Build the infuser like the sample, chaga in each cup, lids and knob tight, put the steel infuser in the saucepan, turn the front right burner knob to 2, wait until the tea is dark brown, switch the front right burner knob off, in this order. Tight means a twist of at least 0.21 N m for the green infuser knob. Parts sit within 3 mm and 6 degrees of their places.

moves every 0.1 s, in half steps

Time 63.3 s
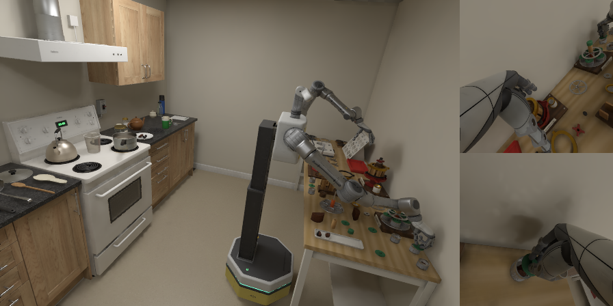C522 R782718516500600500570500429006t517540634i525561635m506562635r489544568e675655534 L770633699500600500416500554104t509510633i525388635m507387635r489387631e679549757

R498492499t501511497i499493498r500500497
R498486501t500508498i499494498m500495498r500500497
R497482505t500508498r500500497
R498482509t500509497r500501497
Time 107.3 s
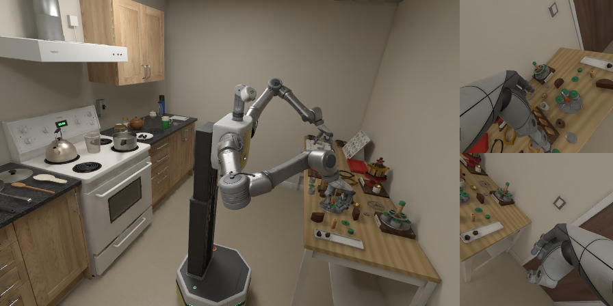C522 R623634464500600500600500502033t515526634i525575635m507575635r489543571e516608439 L676633651500600501416500554074t509510633i517388634m506453580r489457571e586549710

hold
hold
hold
hold
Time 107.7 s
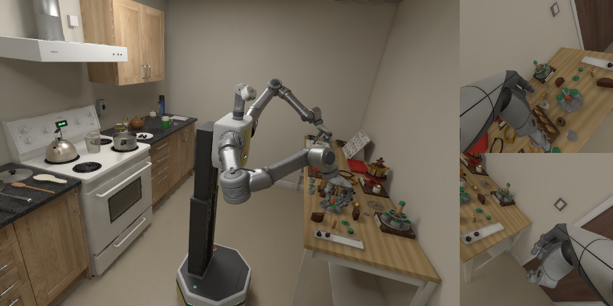C522 R623633465500600500600500502033t515526634i525575635m507575635r489543571e516608439 L676633652500600500416500554074t509510633i517388634m506453580r489457571e586549711

hold
hold
hold
hold
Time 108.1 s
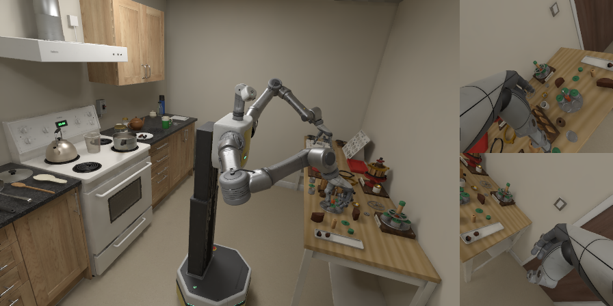C522 R623633465500600500600500502033t515526634i525575635m507575635r489543571e516608439 L676633652500600500416500554074t509510633i517388634m506453580r489457571e586549710

L497498503
L498494509499498498500
L500490523499494498500
L499490540499492498500
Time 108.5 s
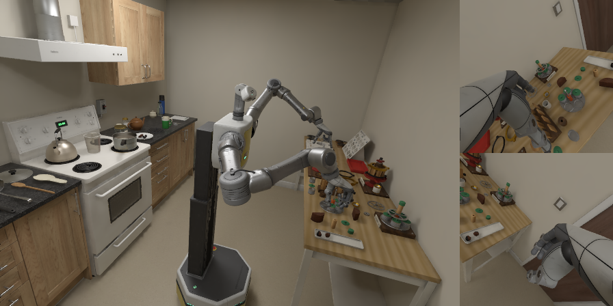C522 R623633464500600500600500502033t515526634i525575635m507575635r489543571e516608439 L676632654501600500415501552074t509510633i517388634m506453580r489457571e584550713

L499492556498490499500
L500492566495488497500
L498496573495484497500
L494504574496484499500
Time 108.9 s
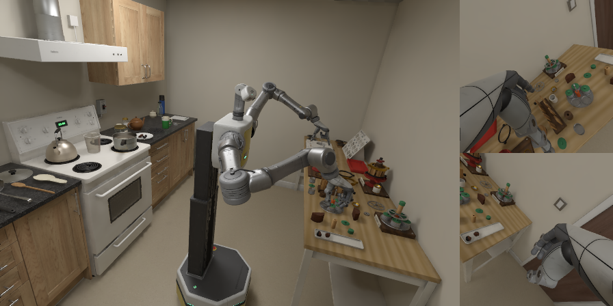C522 R623633465500600500600500502033t515526634i525575635m507575635r489543571e516608439 L677631670503600496410504543074t509510633i517388634m506453580r489457571e578557723

L493514572494484500500
L492526567490484503500e477574552
L491542557488484503500e483586544
L492558540489486505500e492596540
